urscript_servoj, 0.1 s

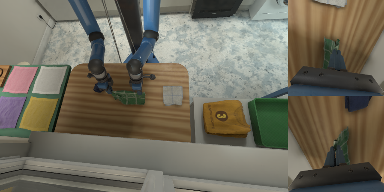R joints -21 16 101 -5 -103 -70, 540 -60 269, 25 0 -97, -97 1 -25, 8. L joints -11 13 105 -2 -104 -81, 541 137 269, 25 0 -97, 97 -1 25, 2. Torso joints 673. Base. Camera 812 276 1028, -31 -14 -94, -8 99 -12
servoj([-0.3666, 0.2725, 1.7668, -0.0911, -1.8047, -1.2278]) # right
rq_move(233) # right
servoj([-0.1881, 0.2211, 1.8391, -0.0423, -1.8155, -1.4081]) # left
rq_move(250) # left
set_torso([0.673])
set_base([0.000, 0.000, 0.0000])

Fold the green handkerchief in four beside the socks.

servoj([-0.3661, 0.2730, 1.7977, -0.0944, -1.8167, -1.2400]) # right
rq_move(234) # right
servoj([-0.1907, 0.2244, 1.8666, -0.0506, -1.8282, -1.4011]) # left
rq_move(252) # left
